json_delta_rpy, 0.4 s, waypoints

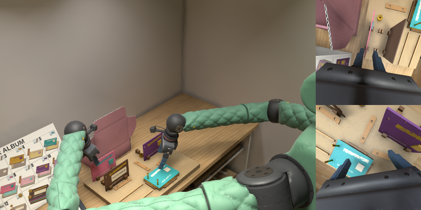R 741 184 903, 17 30 -94, 87 -49 0, 110. L 814 482 967, 14 -31 -94, -95 -30 -4, 26. Camera -368 818 1942, 75 -42 -51, -50 -87 -2

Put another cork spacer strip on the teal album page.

{"right": {"position": {"x": 40.0, "y": -30.2, "z": -9.3}, "rotation": {"roll": 0.1, "pitch": -0.2, "yaw": -27.8}}, "left": {"position": {"x": 0.2, "y": -0.2, "z": 0.0}}}
